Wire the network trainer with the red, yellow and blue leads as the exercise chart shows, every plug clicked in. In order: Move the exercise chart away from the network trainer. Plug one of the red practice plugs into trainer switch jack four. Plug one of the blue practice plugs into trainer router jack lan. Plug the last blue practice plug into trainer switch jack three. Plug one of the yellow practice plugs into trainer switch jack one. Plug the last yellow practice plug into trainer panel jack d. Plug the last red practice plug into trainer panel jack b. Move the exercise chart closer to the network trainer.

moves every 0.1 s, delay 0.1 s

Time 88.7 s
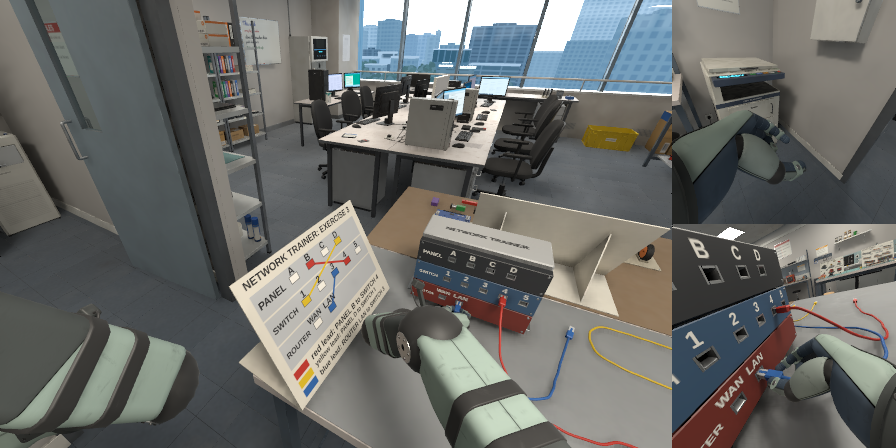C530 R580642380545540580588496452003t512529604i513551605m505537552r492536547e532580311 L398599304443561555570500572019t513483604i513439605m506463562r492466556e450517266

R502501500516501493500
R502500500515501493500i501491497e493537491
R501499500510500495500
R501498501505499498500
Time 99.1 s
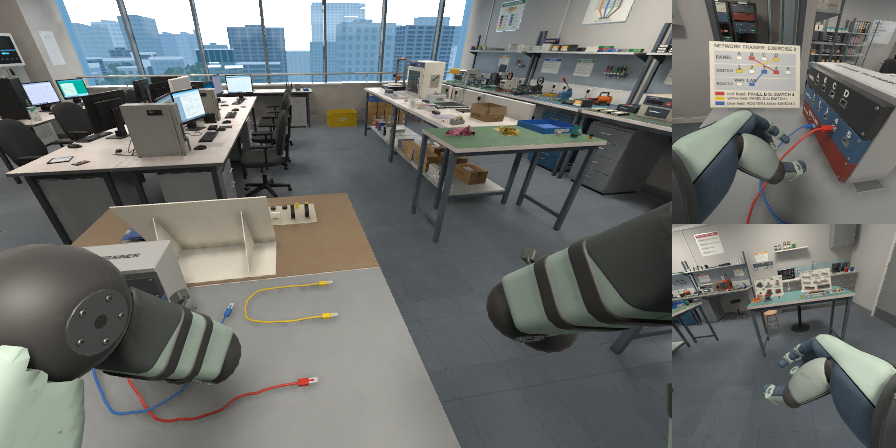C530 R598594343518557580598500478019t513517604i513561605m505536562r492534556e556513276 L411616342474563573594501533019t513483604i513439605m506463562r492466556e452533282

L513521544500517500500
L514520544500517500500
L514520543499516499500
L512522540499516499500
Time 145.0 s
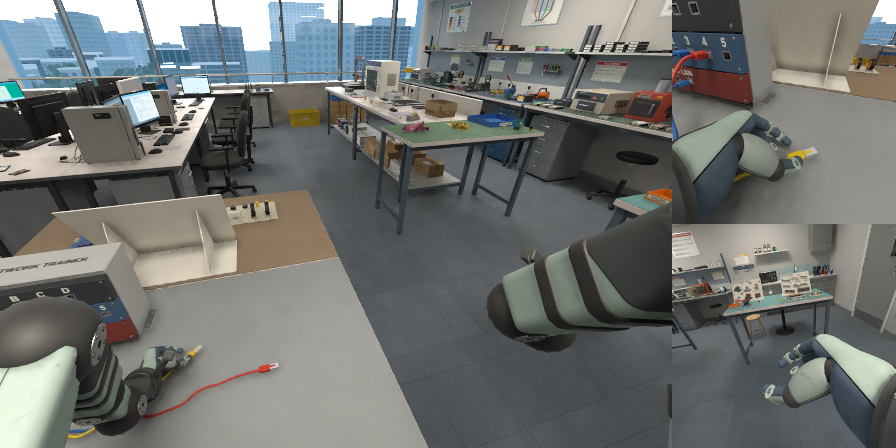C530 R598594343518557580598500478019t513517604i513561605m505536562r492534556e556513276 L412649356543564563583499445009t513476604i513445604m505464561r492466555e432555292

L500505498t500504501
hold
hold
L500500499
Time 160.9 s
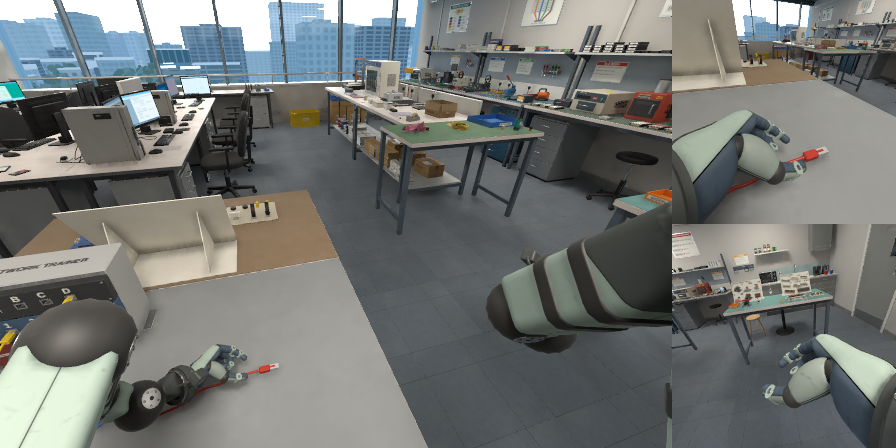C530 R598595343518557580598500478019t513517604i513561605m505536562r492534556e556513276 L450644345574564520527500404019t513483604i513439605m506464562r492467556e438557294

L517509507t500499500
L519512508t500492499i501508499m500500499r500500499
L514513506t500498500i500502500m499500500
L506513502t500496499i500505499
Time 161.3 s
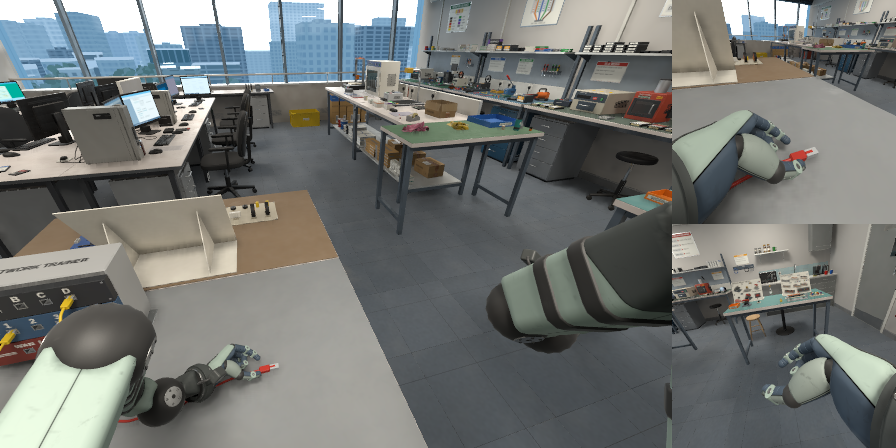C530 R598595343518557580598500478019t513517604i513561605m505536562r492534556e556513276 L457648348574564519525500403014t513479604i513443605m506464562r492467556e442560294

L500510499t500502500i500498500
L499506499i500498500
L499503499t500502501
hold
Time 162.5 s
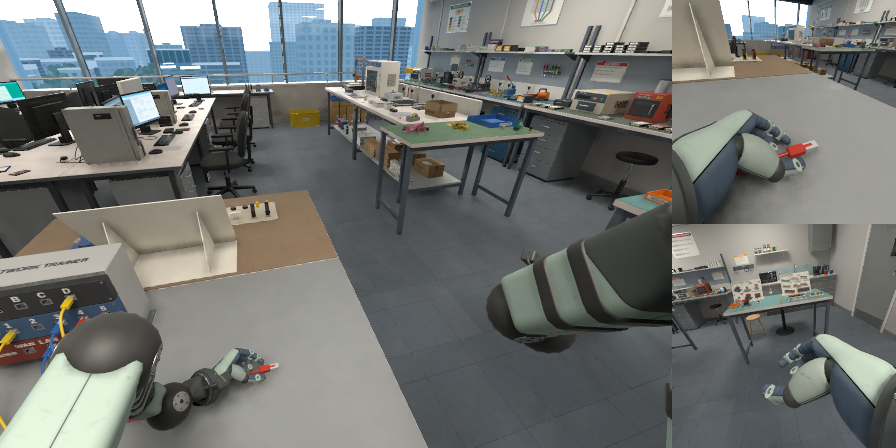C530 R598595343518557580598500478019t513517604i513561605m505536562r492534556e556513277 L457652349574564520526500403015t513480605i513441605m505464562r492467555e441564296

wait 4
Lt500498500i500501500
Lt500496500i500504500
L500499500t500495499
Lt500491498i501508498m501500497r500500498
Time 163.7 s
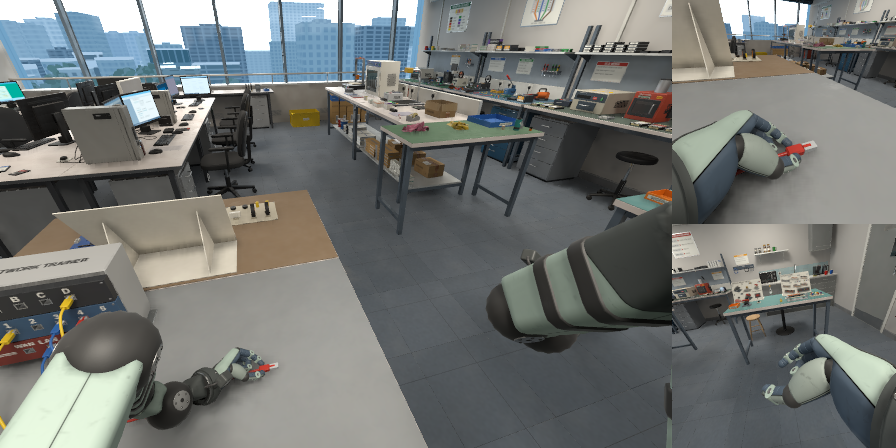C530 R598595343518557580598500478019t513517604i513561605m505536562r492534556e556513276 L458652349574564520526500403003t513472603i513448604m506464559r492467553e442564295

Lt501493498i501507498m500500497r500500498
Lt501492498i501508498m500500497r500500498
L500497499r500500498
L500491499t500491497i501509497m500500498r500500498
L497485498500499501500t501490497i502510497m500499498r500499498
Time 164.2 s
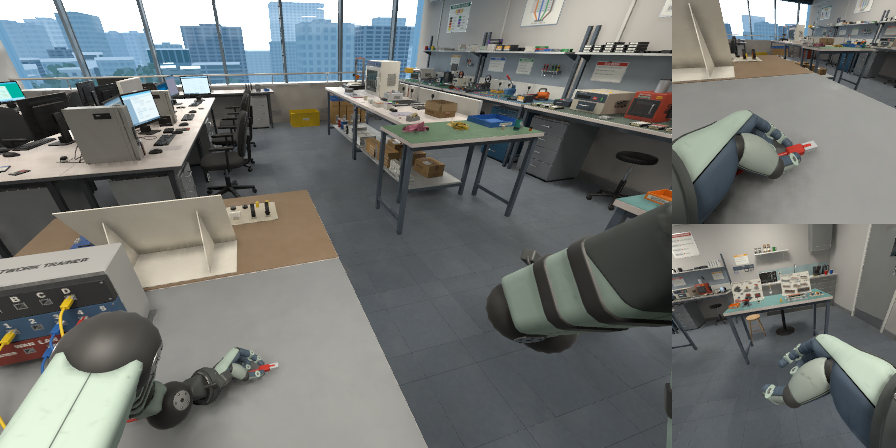C530 R598595343518557580598500478019t513517604i513561605m505536562r492534556e556513276 L458652349574564520526500403002t513471603i513449604m506464555r492467550e442563295

L492479497500496501500
L484475495501491500500i502511497
L475473494501485500500t501489496m500499499r500499499
L469473493500482500500t501488496i501512496
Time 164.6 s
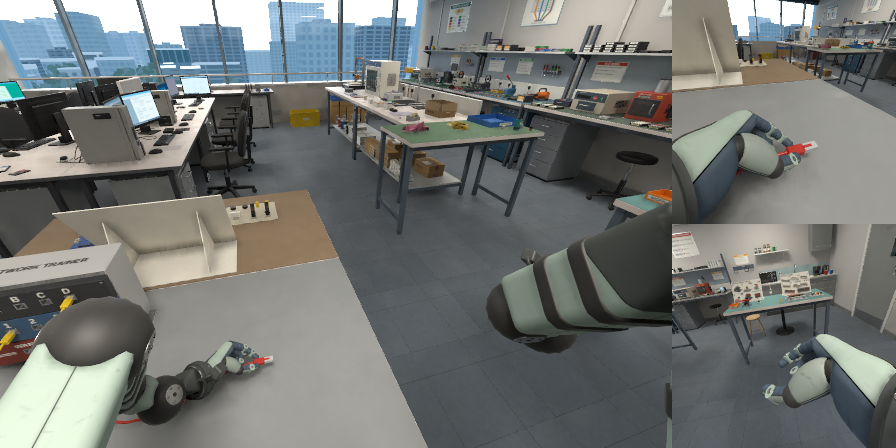C530 R598595343518557580598500478019t513517604i513561605m505536562r492534556e556513276 L454644348572565524532500405002t513471603i514449604m506463553r492466548e442555293

L467472492500481500500t501487496r500499499
L467473492500481500500i502513495r500499499e507472487
L468473493500481500500
L467474493500481500500t502486496i503514495e505472484
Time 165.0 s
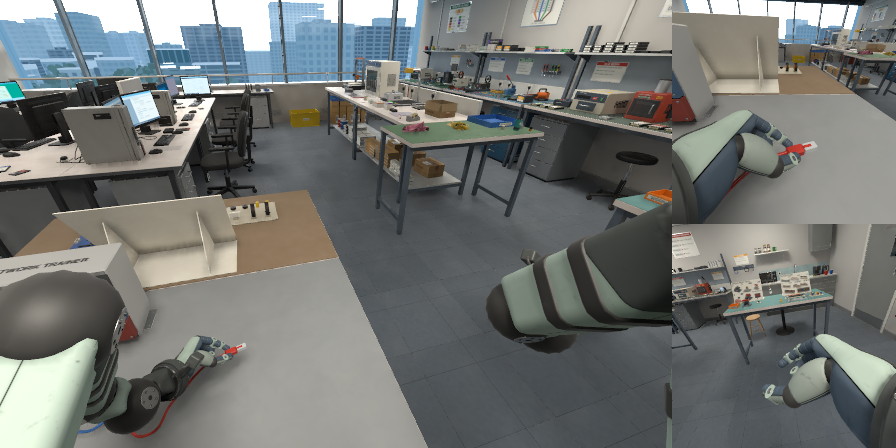C530 R598595343518557580598500478019t513517604i513561605m505536562r492534556e556513276 L441633347563564543556500417003t513471604i513449605m506462552r492464547e443543288

L466475493500481500500t502486495e497471482
L464476492500480500500e499474482
L462476492500480500500t502485494i502516494e506479484
L461477492500481501500
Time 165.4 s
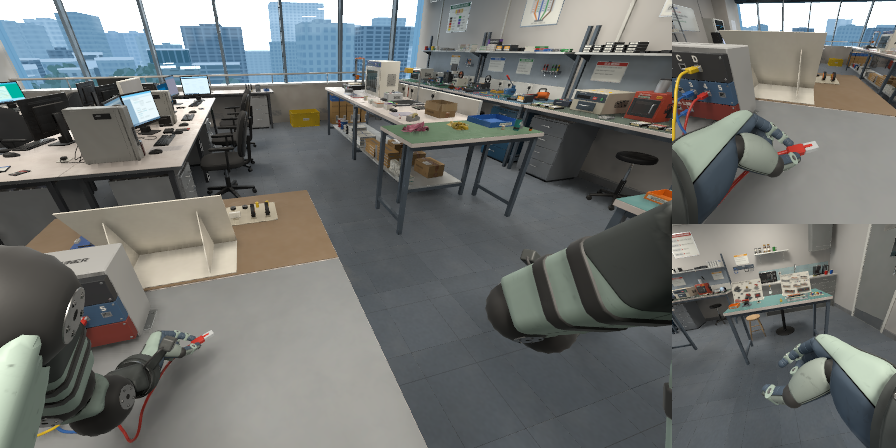C530 R598595343518557580598500478019t513517604i513561605m505536562r492534556e556513277 L426623345549564559577500436002t513470604i515449605m506462552r492464546e444531281

L458477492500481501500
L456478492500481500500
L454479491500480500500
L452481491500480501500
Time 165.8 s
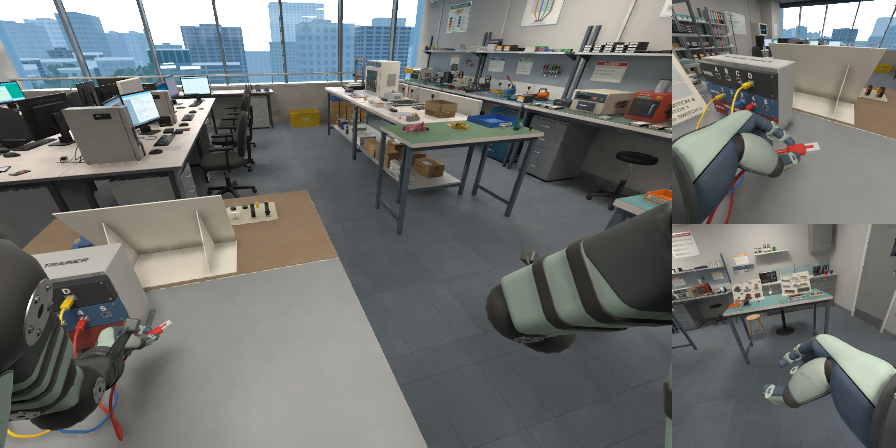C530 R598595343518557580598500478019t513517604i513561605m505536562r492534556e556513277 L408613343531565570591500459002t512470604i517449605m506462552r492464546e446525275

L452482491500481501500
L454483492500481500500t504485495i499516493e499501500
L455485492500480500500
L457487492500481500500
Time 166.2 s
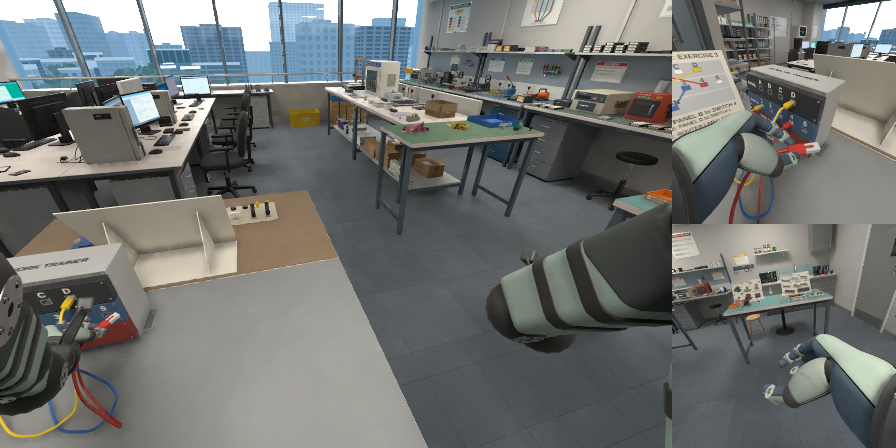C530 R598595343518557580598500478019t513517604i513561605m505536562r492534556e556513277 L388606340511565576599500485002t512470604i516449605m506462552r492464546e445523273

L459489492500482501500
L458493492499484500500
L453498491497488500500
L448503491494491499500
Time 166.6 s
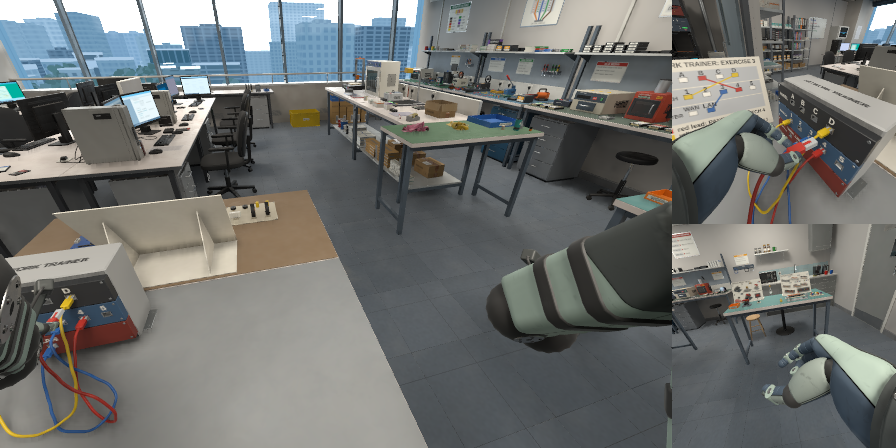C530 R598595343518557580598500478019t513517604i513561605m505536562r492534556e556513276 L369602337491565575599500511002t515471604i513450605m506462552r492464546e442524275

L447510491493491499500
L455512497494492499500
L468511508497495500500e480523514
L481506516499498500500t500484493i503515494e487521513
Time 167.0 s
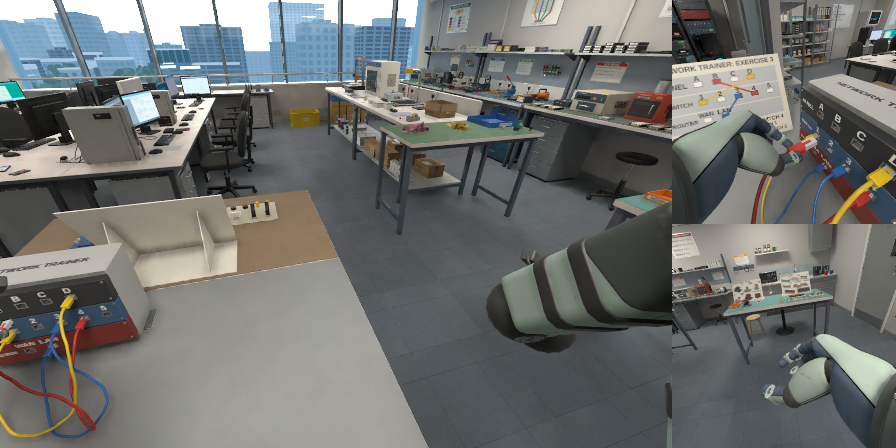C530 R598594343518557580598500478019t513517604i513561605m505536562r492534556e557513277 L349605335483571568597500524002t515471604i513450605m506462552r492464546e430530278

L491503517
L497500511
hold
hold
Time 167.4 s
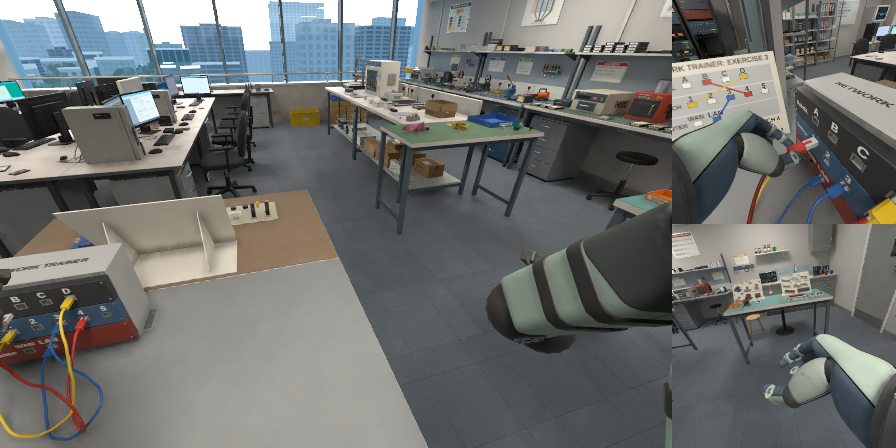C530 R598595343518557580598500478019t513517604i513561605m505536562r492534556e556513276 L343607341482572567597500526002t515471604i515450605m506462552r492464546e426536281

L500499499
hold
hold
L501499499t499485495
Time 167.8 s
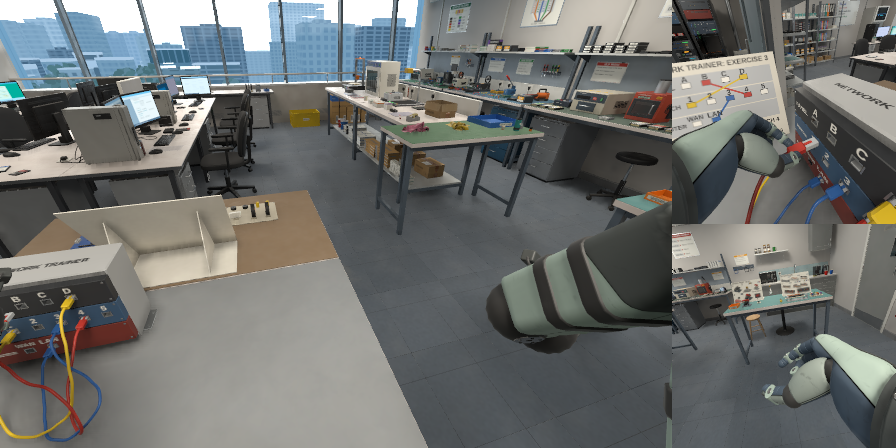C530 R598595343518557580598500478019t513517604i513561605m505536562r492534556e556513277 L343607342482572567597500526002t515471604i515450605m506462552r492464546e426537281

L501499500
L500500504498500501500
L499501509497501502500
L498502513496501502500t501484494
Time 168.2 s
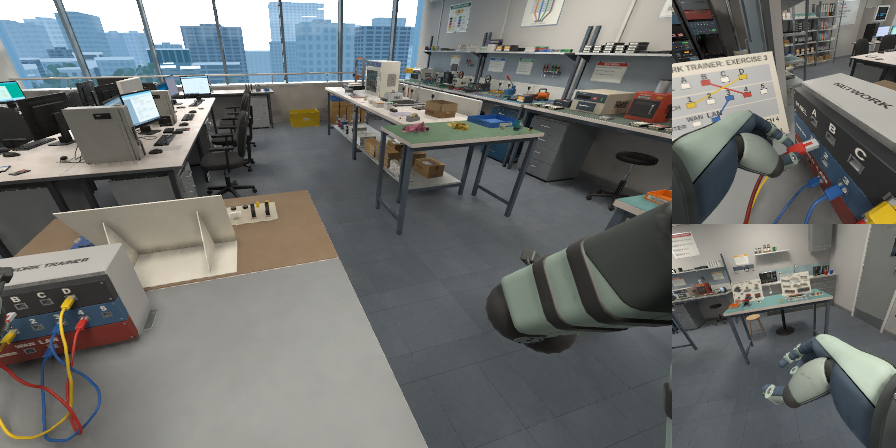C530 R598595343518557580598500478019t513517604i513561605m505536562r492534556e556513277 L342608343482573566597501526003t513471604i515450605m506462552r492464546e426537282

L497502513497501502500
L497501510498500501500
L498499507
L499498506
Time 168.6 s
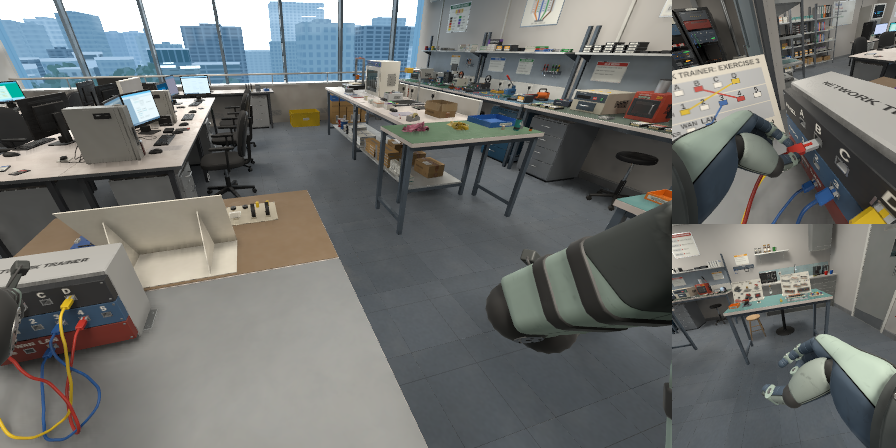C530 R598595343518557580598500478019t513517604i513561605m505536562r492534556e556513276 L341609348481575563597504525002t513471604i515450605m506462552r492464546e425542284

L499499506
L500499507t504484494
L500500507
L501500507
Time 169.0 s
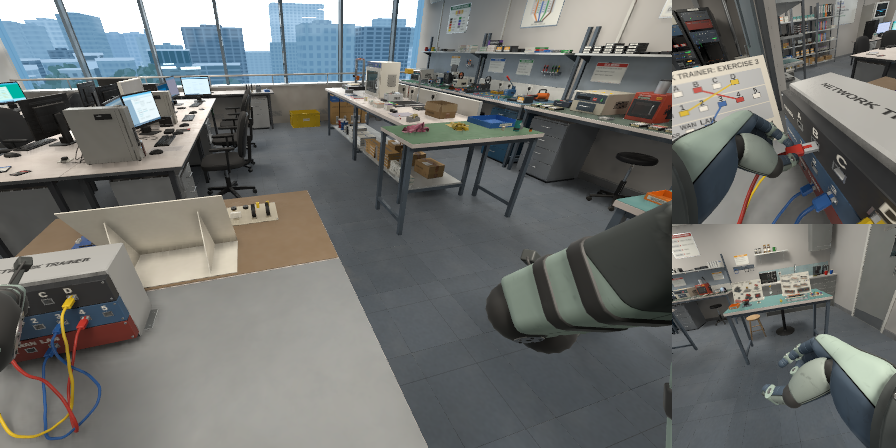C530 R598595343518557580598500478019t513517604i513561605m505536562r492534556e556513277 L340608350480575563597505525002t510470604i515450605m506462552r492464546e424543286

Lt507485495
hold
hold
L506499501
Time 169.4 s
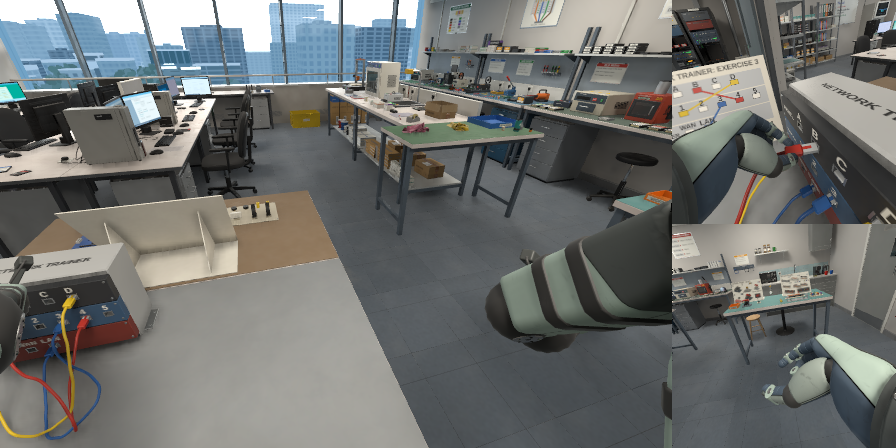C530 R598595343518557580598500478019t513517604i513561605m505536562r492534556e556513278 L340609350480575562597505526001t510469603i515449605m506462552r492464546e424544286

L509499496t509487495i502517493
L510499493
L509499491
L505499491t502485494i500516493
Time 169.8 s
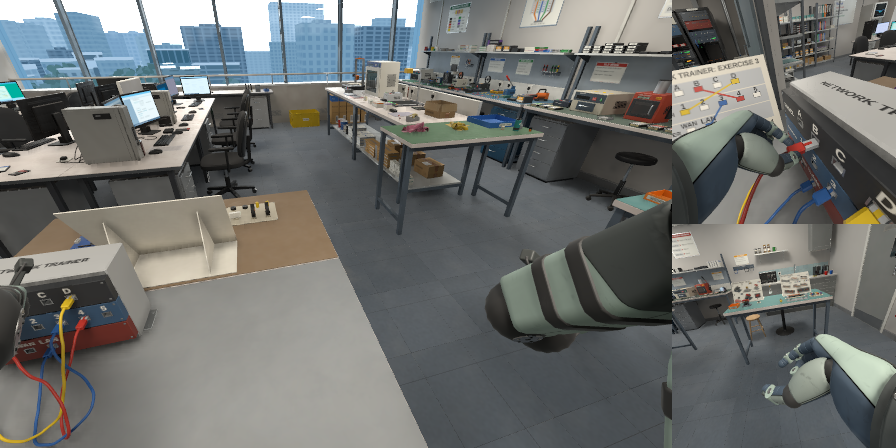C530 R598595343518557580598500478019t513517604i513561605m505536562r492534556e556513277 L342609348480575563597505525002t516470604i516449605m506462552r492464546e426542284

hold
hold
Lt499485494i502515494
hold
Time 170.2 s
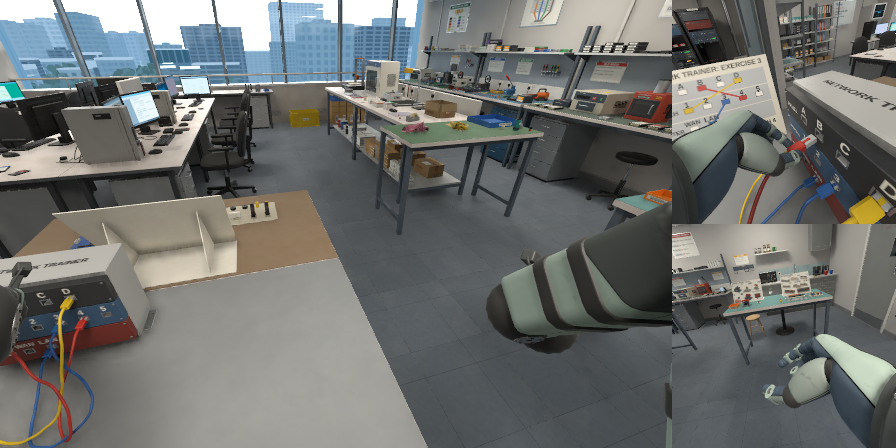C530 R598595343518557580598500478019t513517604i513561605m505536562r492534556e556513277 L343608346480575563597505525002t517470604i514450604m506462552r492464546e426540284

hold
L501499499500501500500
L499499499499504502500
L497500500497508505500
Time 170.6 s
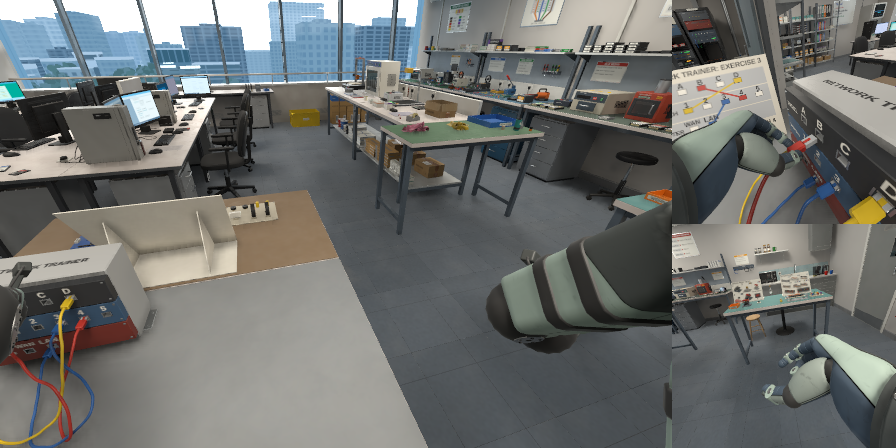C530 R598595343518557580598500478019t513517604i513561605m505536562r492534556e556513276 L343609346481575563597505524002t517471604i514450605m506462552r492464546e426540284

L496501501496512507500t498485494
L495501502496513507500
L496500503498508504500
L497499505
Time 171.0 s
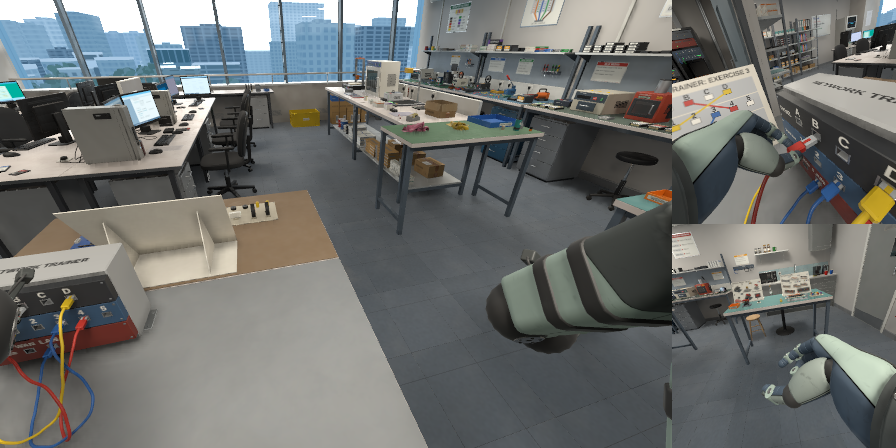C530 R598595343518557580598500478019t513517604i513561605m505536562r492534556e556513276 L342609347484577562599514509002t516471604i514450605m506462552r492464546e425541284

L498498506
L499498506
L499499507
L499501508
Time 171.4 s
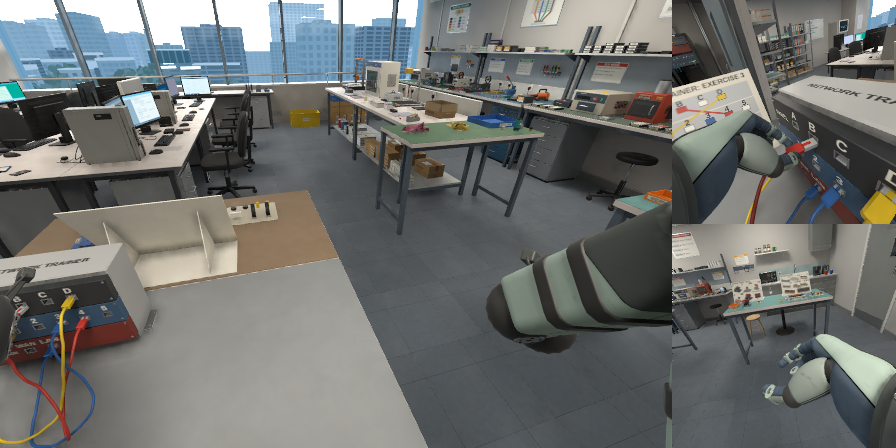C530 R598595343518557580598500478019t513517604i513561605m505536562r492534556e556513277 L340609349484577562599515507002t513471604i514450604m506462552r492464546e423543285

hold
hold
Lt506484494
hold
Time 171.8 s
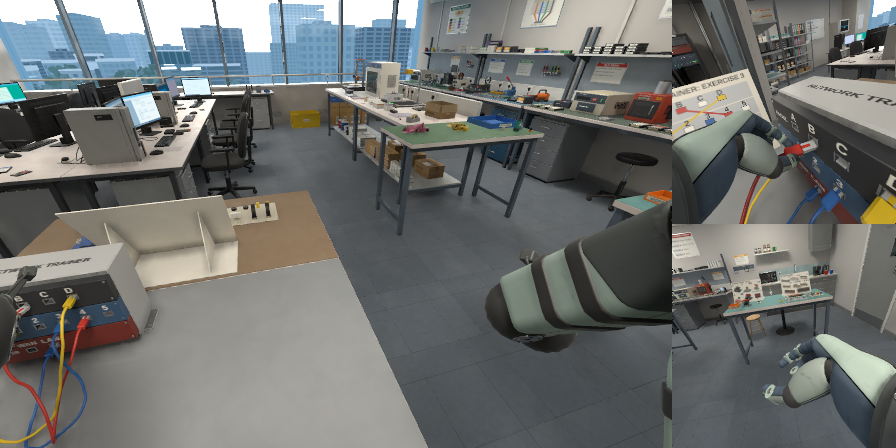C530 R598595344518557580598500478019t513517604i513561605m505536562r492534556e556513278 L340609350484577562599515508002t510471603i514450604m506462552r492464546e423544286

hold
L503500503
L505501499
L506501495
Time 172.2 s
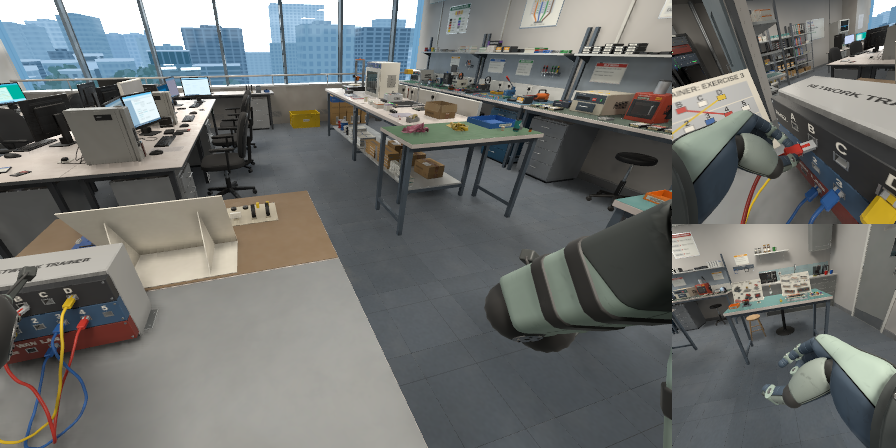C530 R598595344518557580598500478019t513517604i513561605m505536562r492534556e556513278 L340609350484577562599515508002t511471603i514450604m506462552r492464546e423543286

L507501492e507496500
L506499491e506498501
L503498493
L501498496
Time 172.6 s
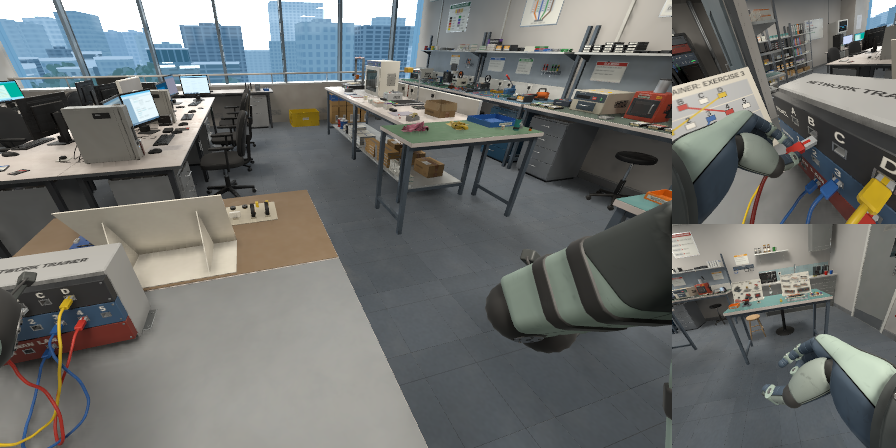C530 R598595343518557580598500478019t513517604i513561605m505536562r492534556e556513276 L342610347484577562599515507003t515471604i514450604m506462552r492464546e426541284

hold
hold
hold
L499498495501496494500
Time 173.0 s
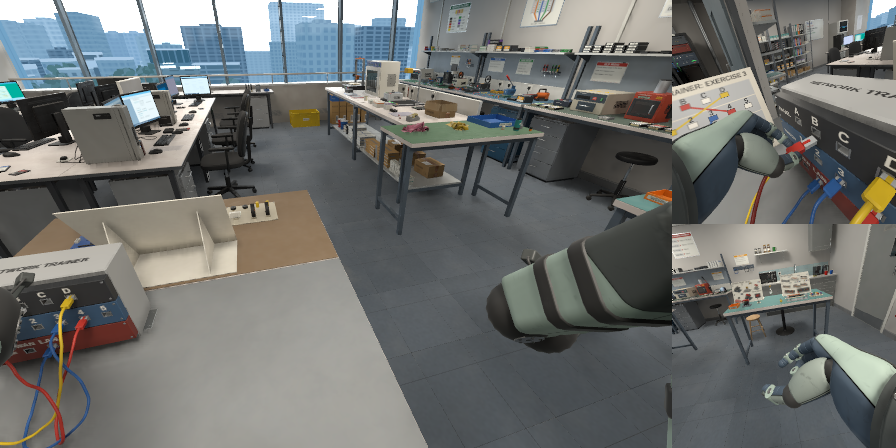C530 R598594343518557580598500478019t513517604i513561605m505536562r492534556e556513276 L342609346484577562599515507003t515471604i514450604m506462552r492464546e426541284

L497497491501492489500
L498497493501493491500
hold
L500499499
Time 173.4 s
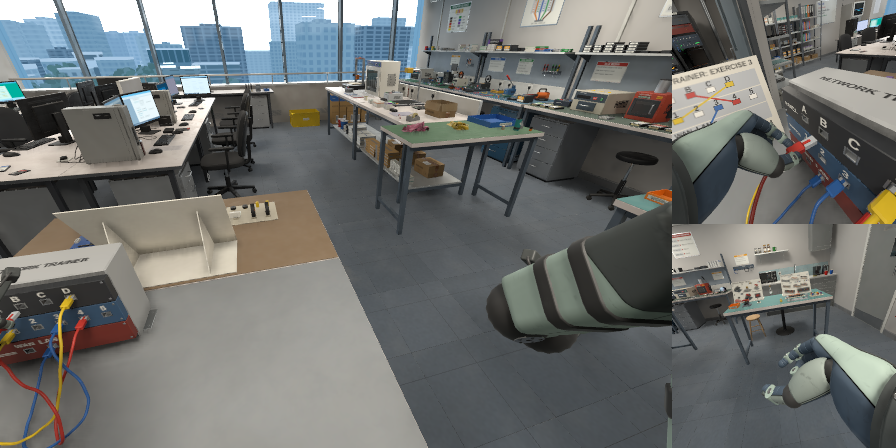C530 R598594343518557580598500478019t513517604i513561605m505536562r492534556e556513276 L342609344487578562599504515003t515471604i514450604m506462552r492464546e424539282

L500499499
hold
L500498502500499499500t500484494
L500497506
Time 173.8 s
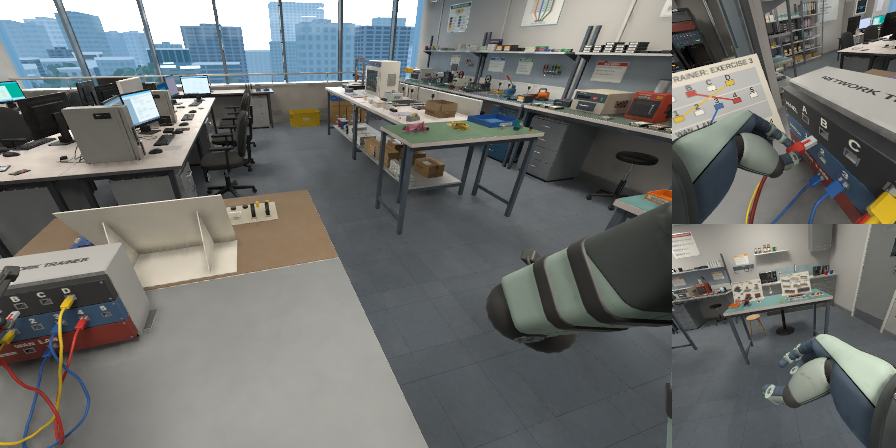C530 R598595343518557580598500478019t513517604i513561605m505536562r492534556e556513276 L341609344488578562599504515003t515471604i514450604m506462552r492464546e423539282

L500497508500499499500
L499498507
L499499506
L499499505
